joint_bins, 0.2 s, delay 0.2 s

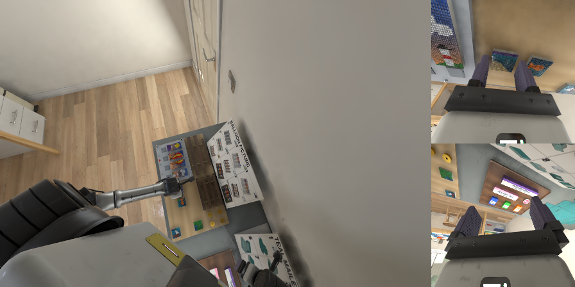R joints -48 -5 0 142 0 -106 1, 74 -210 1077, -20 7 -98, -7 -100 -6, 94. L joints -23 31 -34 97 12 -61 0, 152 251 859, 0 0 -100, -62 -79 0, 50. Torso joints 671. Base. Camera 207 31 1795, 30 20 -93, 56 -83 0

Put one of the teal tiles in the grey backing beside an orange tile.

128 128 128 128 128 128 128 255 128 128 128 127 128 129 128 137 128 128 128 128
